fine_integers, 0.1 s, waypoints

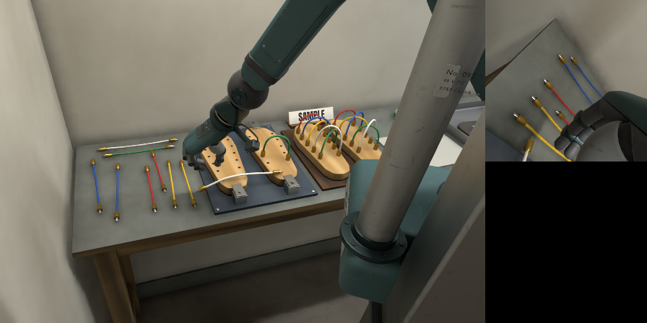R 182 500 93, 38 -6 -92, -32 93 -20, 22, tips 15 29 124, 21 65 126, 4 65 125. Base. Camera -436 279 612, 77 18 -61, 27 -96 6
18221,50002,9326,-5082,27124,-1930,2185,1516,2852,12436,2086,6529,12553,443,6546,12523,0,0,0

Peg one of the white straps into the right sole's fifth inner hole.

18446,49685,8815,-1534,28783,-528,2257,1533,2885,12402,2087,6433,12503,439,6584,12494,9,0,-4
